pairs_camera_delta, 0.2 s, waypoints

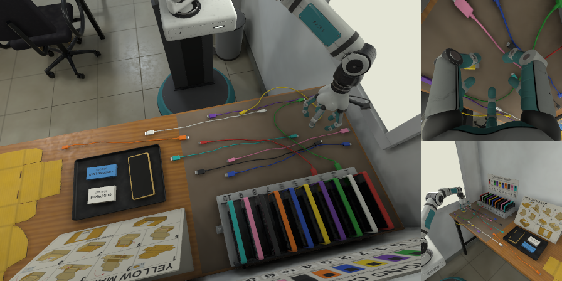R 409 -83 806, -2 57 82, -99 7 -7, 74, tips 0 -45 147, 43 -14 146, 26 36 147, -26 36 147, -42 -14 147. Base. Camera 1599, -2 -39 -92

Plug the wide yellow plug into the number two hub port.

position x=+3 y=-17 z=+9 rotation rx=+4.4 ry=+0.9 rz=-0.5 grip=+1 thumb thumb_x=+0 thumb_y=+0 thumb_z=+0 index index_x=+0 index_y=+0 index_z=+0 middle middle_x=+0 middle_y=+0 middle_z=+0 ring ring_x=-1 ring_y=+0 ring_z=-1 little little_x=-1 little_y=+0 little_z=+0 | base forward=+0 left=+0 turn_left=+0.0
